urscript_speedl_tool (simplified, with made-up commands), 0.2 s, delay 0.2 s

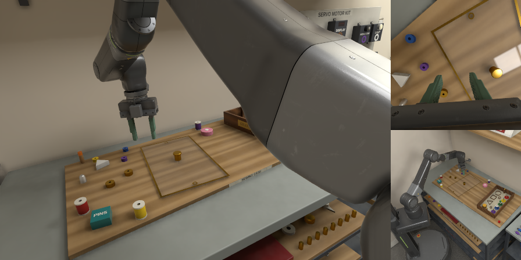R -192 279 673, 0 100 0, 100 0 -1, 51. Base. Camera 381, -3 38 93, 100 9 0

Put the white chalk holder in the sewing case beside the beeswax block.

speedl(in_tool([-0.001, -0.253, 0.010, 0.01, 0.02, -0.53]), a=5)
rq_move(137)
set_base([0.000, 0.000, 0.00])
